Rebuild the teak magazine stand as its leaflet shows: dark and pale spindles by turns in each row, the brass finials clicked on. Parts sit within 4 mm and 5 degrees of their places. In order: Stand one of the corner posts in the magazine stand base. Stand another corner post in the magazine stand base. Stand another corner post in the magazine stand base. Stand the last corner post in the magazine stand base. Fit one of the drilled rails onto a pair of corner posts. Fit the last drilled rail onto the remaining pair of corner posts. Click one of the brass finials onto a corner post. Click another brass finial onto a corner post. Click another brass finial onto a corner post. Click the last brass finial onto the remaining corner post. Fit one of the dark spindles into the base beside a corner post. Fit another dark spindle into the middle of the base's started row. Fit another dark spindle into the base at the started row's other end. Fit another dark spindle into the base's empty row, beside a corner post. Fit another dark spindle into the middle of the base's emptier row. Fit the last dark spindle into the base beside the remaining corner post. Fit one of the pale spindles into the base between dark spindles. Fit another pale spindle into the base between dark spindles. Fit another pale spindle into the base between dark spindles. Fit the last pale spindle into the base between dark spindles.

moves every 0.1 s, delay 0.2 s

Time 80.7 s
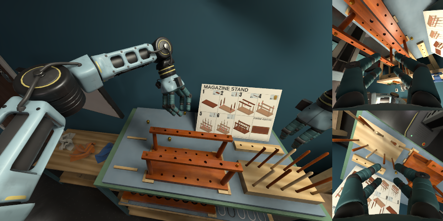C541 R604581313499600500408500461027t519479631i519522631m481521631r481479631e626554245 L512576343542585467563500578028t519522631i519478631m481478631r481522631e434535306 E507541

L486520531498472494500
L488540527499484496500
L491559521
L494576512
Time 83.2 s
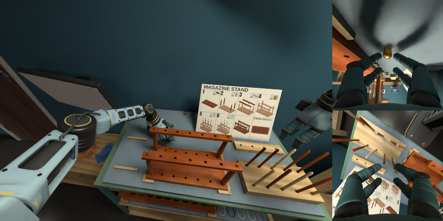C541 R604581313500600500408500461027t519479631i519522631m481521631r481479631e626554245 L506644359560579486523500597017t519516631i519483631m481484631r481518631e435570307 E507541

Lt500499500i500502500m500501500r500499500
Lt500491496i500514494m500512495r500489495
Lt500483492i500526488m500522488r500479489
Lt500478489i500533482m500528483r500472484
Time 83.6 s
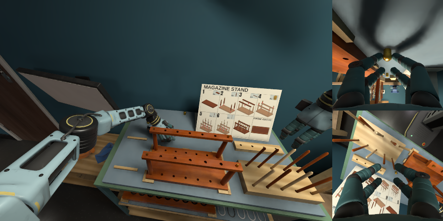C541 R604581313500600500408500461027t519479631i519522631m481521631r481479631e626554245 L506644359560579486523500597018t519517632i519483631m481487631r481514631e435571307 E507541

Lt500485494i500525489m500513493r500486493
L499498498t500492498i500516494m500504499r500496499
L499491498
L499480499t500491497r500496498
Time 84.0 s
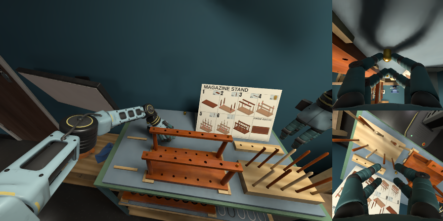C541 R604581313500600500408500461027t519479631i519522631m481521631r481479631e626554245 L506644359560579486523500597014t519514630i519484631m481495627r481506627e435571307 E507541

L499462499
L498447499
L499436498t500489495i500517493m500507496r500493496
L499432498500500500500t500487494i500520491m500509494r500490495
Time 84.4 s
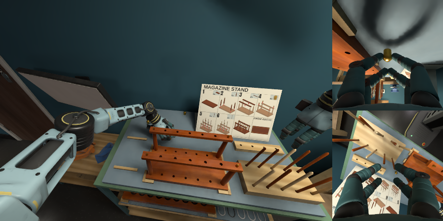C541 R604581313499600500408500461027t519479631i519522631m481521631r481479631e626554245 L506637359560579486522500597015t519515631i519484631m481495628r481507628e431564308 E507541

L499430498t500485493i500523489m500512493r500488493
L498430498t500484493i500526487m500515492r500485492
L497431495t500482492i500529485m500517490r500483490
L495432489t500480490i500532482m500519488r500480488e489468495
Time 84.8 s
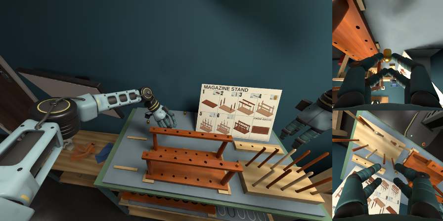C541 R604581313500600500408500461027t519479631i519522631m481521631r481479631e626554245 L506614359560579487522499598014t519515630i519484631m481495627r481507627e425552307 E507541

L490438477499502500500e480469490
L484446466499504500500e472470485
L478462453499509500500t500481491
L474476445499513499500
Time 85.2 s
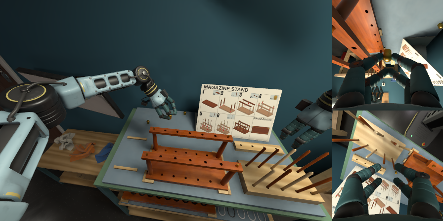C541 R604581313499600500408500461027t519479631i519522631m481521631r481479631e626554245 L504591355560579487523499597013t519514630i519484631m481496627r481506627e418541304 E507541

L472490440499518500500
L471499438499520500500
L471504438499521500500
L471507438499520500500
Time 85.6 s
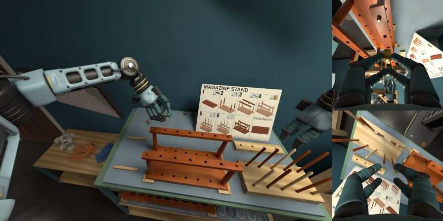C541 R604581313499600500408500461027t519479631i519522631m481521631r481479631e626554245 L497583336557579478537499593013t519514630i519485631m481496627r481506627e405538297 E507541

L473509443499517500500
L477513450499513500500
L484516466499508500500
L491517480e492504493
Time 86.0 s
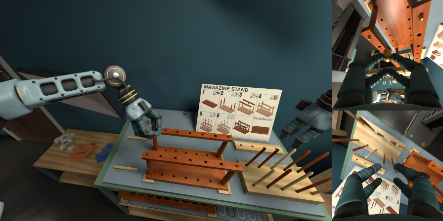C541 R604581313499600500408500461027t519479631i519522631m481521631r481479631e626554245 L487586315551579467556499583013t519514630i519485631m481496627r481506627e395541289 E507541

L496514492
L498509497t500483493i500528485m500516491r500484491
Lt500489496i500520491m500508496r500492496
Lt500492497i500516493m500504498r500496498
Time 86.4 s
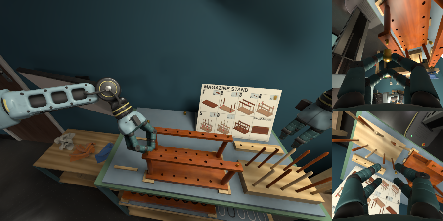C541 R604581314500600500408500461027t519479631i519522631m481521631r481479631e627554245 L485591309550579464560499580013t519514630i519485631m481496627r481506627e393543287 E507541

L499500498
Lt500491497i500516494
hold
hold
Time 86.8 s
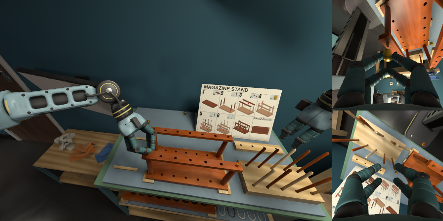C541 R604581313500600500408500461027t519479631i519522631m481521631r481479631e626554245 L484592309550579463560500580014t519515630i519484631m481495628r481507628e393543287 E507541

L499501500
L499503500
L499505500
L499506499
L499506499
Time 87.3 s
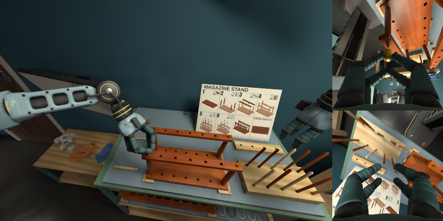C541 R604581313500600500408500461027t519479631i519522631m481521631r481479631e626554245 L484593309550579463560500580015t519515631i519484631m481495628r481507628e393543287 E507541

L500506499
L500506499
L500506499
L499505499
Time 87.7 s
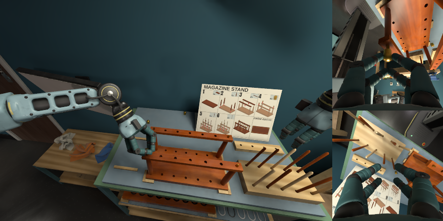C541 R604581313500600500408500461027t519479631i519522631m481521631r481479631e626554245 L484595309550579463560500580015t519515631i519485631m481495628r481507628e393544287 E507541

L499504499t500493498i500512496m500503499r500496499
Lt500498500i500504499m500501500r500499500
Lt500501500i500499500m500499500r500501500
Lt500503500i500497500m500497500r500503500
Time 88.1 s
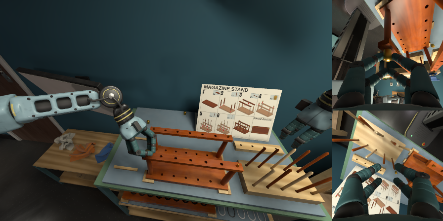C541 R604581313500600500408500461027t519479631i519522631m481521631r481479631e626554245 L484597309550579463560500580015t519516631i519484631m481495628r481507628e393544287 E507541

Lt500504500i500496500m500496500r500504500
hold
Lt500501500m500493501r500505501
Lm500492502r500507502
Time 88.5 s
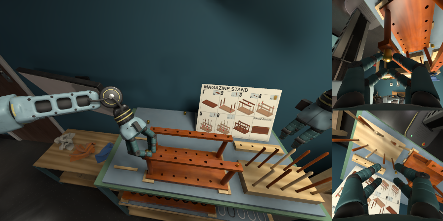C541 R604581313500600500408500461027t519479631i519522631m481521631r481479631e626554245 L484597309550579463560500580023t518520631i519481631m481491628r481511628e393544287 E507541

Lt500501500m500491502r500507502
Lt500501500m500493502r500506502
Lr500504501
Lm500497501
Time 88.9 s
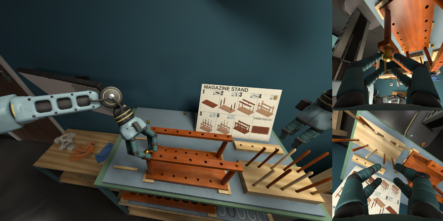C541 R604581313500600500408500461027t519479631i519522631m481521631r481479631e626554245 L484597309550579463560500580024t518521631i519480631m481483630r481518630e393544288 E507541

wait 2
L499497499
L499494499t500495500i500506500m500504501r500496501
L499490499m500504500
L499488499t500495500i500506500m500505500r500496500
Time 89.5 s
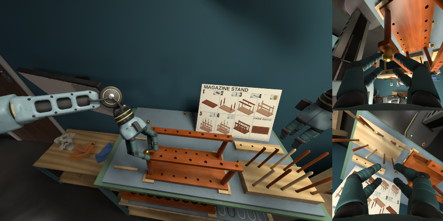C541 R604581313500600500408500461027t519479631i519522631m481521631r481479631e626554245 L484596309550579463560500580023t518520631i519480631m481480631r481519631e393544287 E507541

L499488499t500495500i500506500m500506500r500494500
L499490499t500495500i500506500r500494500
L499493499t500495500i500506500m500505500
Lt500495500i500506500m500506500r500495500
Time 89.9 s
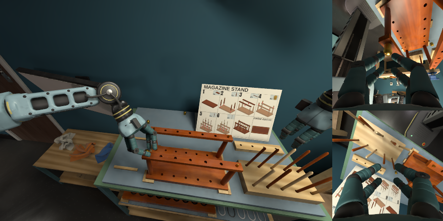C541 R604581313500600500408500461027t519479631i519522631m481521631r481479631e626554245 L484593309550579464560499580009t518513631i519488631m481487631r481513631e392543287 E507541

L500499499t500495500i500506500m500506500r500494500
L500503499t500495500m500505500r500494500
L500505499t500498499i500502499m500502499r500498499
L499507499t500489495i500518491m500517492r500484492
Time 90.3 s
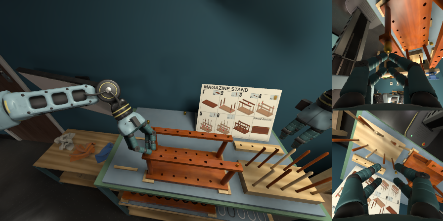C541 R604581313500600500408500461027t519479631i519522631m481521631r481479631e626554245 L484592309550579463560500580000t518508631i519494632m481492631r481507631e393543287 E507541

L499507499t500485492i500523487m500522488r500479488
L499509499t500489495i500517492m500515493r500486493
L499511499t500493498i500511496m500507497r500492497
L499511499
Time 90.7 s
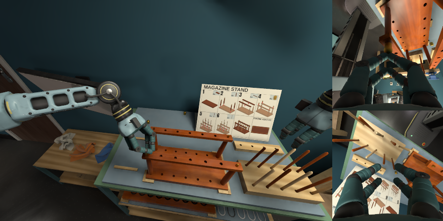C541 R604581314500600501408500461027t519479631i519522631m481521631r481479631e626554246 L484593309550579464560499580000t518507631i519494631m481495630r481506631e392544288 E507541

L500512499
hold
hold
hold
